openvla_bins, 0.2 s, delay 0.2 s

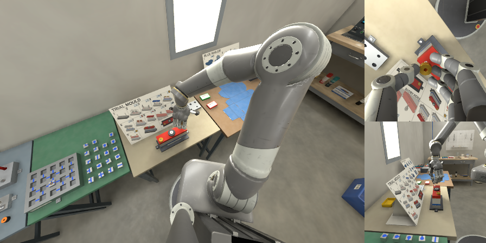R -3 6 812, 0 52 85, -29 82 -50, 24, tips 0 -24 176, 30 18 177, 0 23 179, -30 18 177. Base. Camera 860, 0 -52 -85

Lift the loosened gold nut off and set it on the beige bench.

138 123 131 128 170 198 15 128 128 128 128 128 128 128 128 128 128 128 128 128 128 128
